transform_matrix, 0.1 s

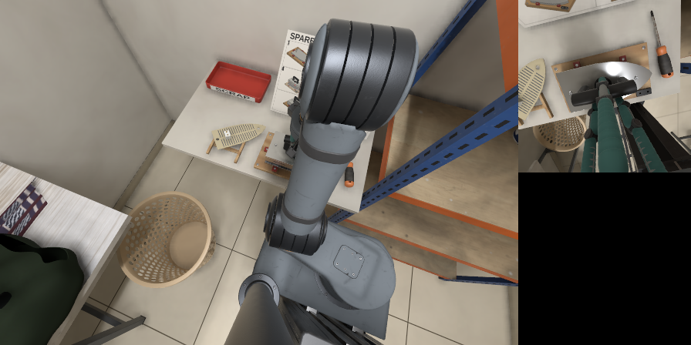R 395 190 130, 20 0 -98, 49 -86 10, 39. Base. Camera -6 190 759, 37 15 -92, 36 -93 0
matrix: 0.847 0.492 0.203 0.395 0.502 -0.865 0.001 0.190 0.176 0.101 -0.979 0.130; gripper: 0.039
base: 0.000 0.000 0.000

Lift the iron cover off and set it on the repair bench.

matrix: 0.847 0.492 0.201 0.395 0.502 -0.865 0.001 0.191 0.174 0.100 -0.980 0.131; gripper: 0.028
